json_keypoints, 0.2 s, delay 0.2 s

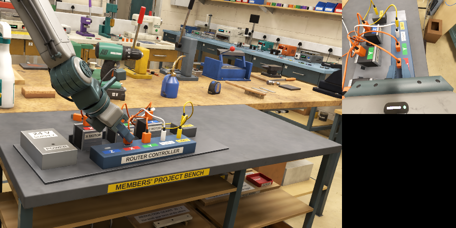R 549 -99 68, 72 6 -69, 9 -100 0, 12. Base. Camera 110 -858 398, 58 77 -28, 82 -56 15
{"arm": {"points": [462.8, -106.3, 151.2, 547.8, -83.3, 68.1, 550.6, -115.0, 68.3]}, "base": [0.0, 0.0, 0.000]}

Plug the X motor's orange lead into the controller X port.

{"arm": {"points": [463.8, -105.8, 137.7, 548.2, -89.1, 53.5, 550.0, -109.0, 53.6]}}
